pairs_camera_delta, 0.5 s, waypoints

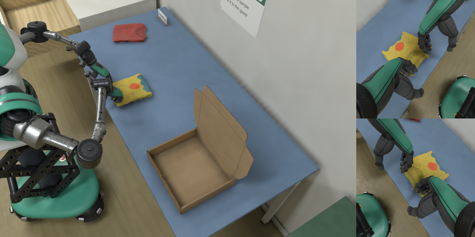R -354 -86 1484, -33 64 69, 51 -50 70, 52, tips 15 14 124, 21 81 126, 4 81 125, -12 81 121, -28 83 109. L -414 -170 1548, -25 76 60, -96 -14 -23, 53, tips 15 -13 124, 21 -80 125, 4 -81 126, -12 -81 122, -27 -83 109. Base. Camera 1194, 1 -60 -80

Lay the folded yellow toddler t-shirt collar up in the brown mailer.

R: position x=+70 y=-48 z=+0 rotation rx=+4.6 ry=+6.0 rz=-4.2 grip=-13 thumb thumb_x=+1 thumb_y=+10 thumb_z=-1 index index_x=+0 index_y=-8 index_z=-1 middle middle_x=+0 middle_y=-6 middle_z=-1 ring ring_x=+0 ring_y=-5 ring_z=+0 little little_x=+0 little_y=-5 little_z=+0 | L: position x=+70 y=-47 z=-2 rotation rx=+4.4 ry=+6.4 rz=-4.5 grip=-11 thumb thumb_x=+1 thumb_y=-9 thumb_z=-1 index index_x=+0 index_y=+6 index_z=+0 middle middle_x=+0 middle_y=+6 middle_z=-1 ring ring_x=+0 ring_y=+5 ring_z=+0 little little_x=+0 little_y=+4 little_z=+0 | base forward=+1 left=+0 turn_left=+0.0
